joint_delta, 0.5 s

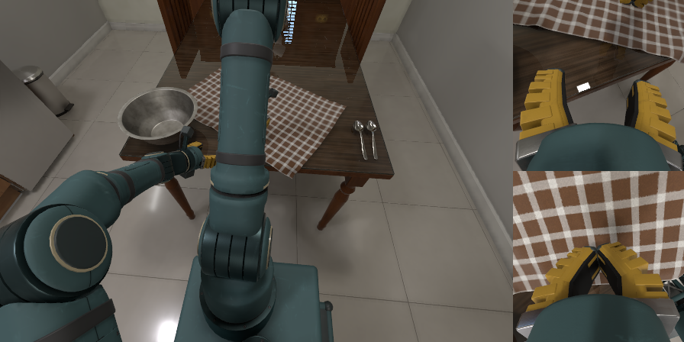R joints 94 17 7 113 -27 22 -121, 57 -661 819, -11 -17 -98, -85 53 0, 0. L joints -59 78 9 78 -108 -30 -121, 208 -504 841, -41 -72 -56, -87 49 1, 63. Torso joints 19. Head -85 56. Camera 16 -71 1404, 5 -56 -83, -100 -9 0

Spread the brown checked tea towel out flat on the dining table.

R455555452500450446560500 L500500500501500500499499 E501500
